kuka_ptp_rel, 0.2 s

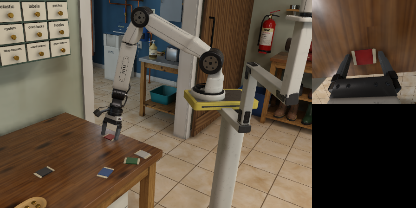R joints 26 58 110 73 19 -142, 497 -126 795, 23 23 -95, 71 -70 0, 68. Camera 529 1030 1401, -19 -91 -37, -98 18 5

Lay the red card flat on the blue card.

PTP_REL {A1 0.02, A2 0.20, A3 -0.07, A4 0.32, A5 -0.03, A6 -0.35}
